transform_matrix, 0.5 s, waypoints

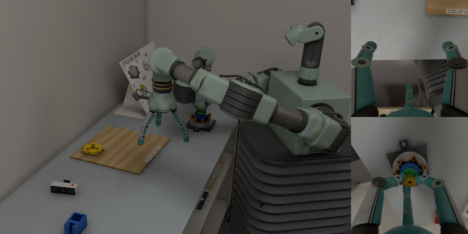R 278 -438 86, 0 1 -100, 30 -95 -1, 18, tips 0 -17 146, 12 14 146, -17 2 145. L 540 74 231, 0 0 -100, 0 -100 0, 142, tips 0 82 147, 71 -41 147, -71 -41 147. Base. Camera 721 1244 842, -17 -89 -42, -98 17 3
right matrix: 0.954 0.298 -0.003 0.278 0.298 -0.954 0.006 -0.438 -0.001 -0.006 -1.000 0.086; gripper: 0.018; thumb: 0.000 -0.017 0.146; index: 0.012 0.014 0.146; middle: -0.017 0.002 0.145
left matrix: 1.000 0.001 -0.002 0.540 0.001 -1.000 0.001 0.074 -0.002 -0.002 -1.000 0.231; gripper: 0.142; thumb: 0.000 0.082 0.147; index: 0.071 -0.041 0.147; middle: -0.071 -0.041 0.147
base: 0.000 0.000 0.000

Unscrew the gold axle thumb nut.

right matrix: 0.942 0.335 -0.003 0.279 0.335 -0.942 0.005 -0.438 -0.001 -0.005 -1.000 0.087; gripper: 0.004; thumb: -0.001 0.001 0.137; index: -0.004 -0.011 0.131; middle: 0.010 0.004 0.133
left matrix: 1.000 0.000 -0.001 0.540 0.000 -1.000 0.001 0.074 -0.001 -0.001 -1.000 0.231
base: 0.000 0.000 0.001
